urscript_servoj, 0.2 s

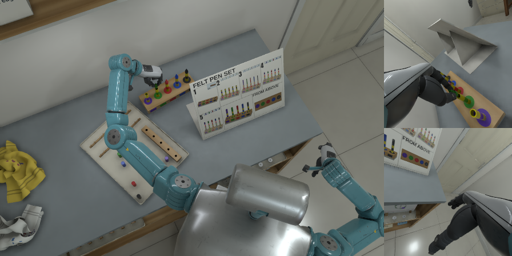R joints 68 43 -39 140 49 -114 64, 463 -193 137, 0 0 -100, 100 0 0, 96, tips 15 -12 123, 21 106 124, 4 106 125. L joints 73 73 -33 61 105 -91 -61, 518 543 147, 2 -4 -100, -67 74 -5, 0, tips 15 -35 124, 17 -55 126, 6 -45 63. Torso joints 178. Base. Camera -74 121 1384, 35 15 -93, 40 -92 0
servoj([1.1785, 0.7529, -0.6739, 2.4413, 0.8525, -1.9900, 1.1119]) # right
rq_move(0) # right
set_thumb([0.015, -0.012, 0.123]) # right
set_index([0.021, 0.106, 0.124]) # right
set_middle([0.004, 0.106, 0.125]) # right
servoj([1.2694, 1.2708, -0.5743, 1.0720, 1.8310, -1.5849, -1.0594]) # left
rq_move(255) # left
set_thumb([0.015, -0.035, 0.124]) # left
set_index([0.017, -0.055, 0.126]) # left
set_middle([0.006, -0.045, 0.063]) # left
set_torso([0.178])
set_base([0.000, 0.000, 0.0000])

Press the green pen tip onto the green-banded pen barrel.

servoj([1.2591, 1.2755, -0.5753, 1.0800, 1.8345, -1.5729, -1.0622]) # left
rq_move(254) # left
set_thumb([0.016, -0.047, 0.121]) # left
set_index([0.018, -0.045, 0.122]) # left
set_middle([0.006, -0.045, 0.062]) # left
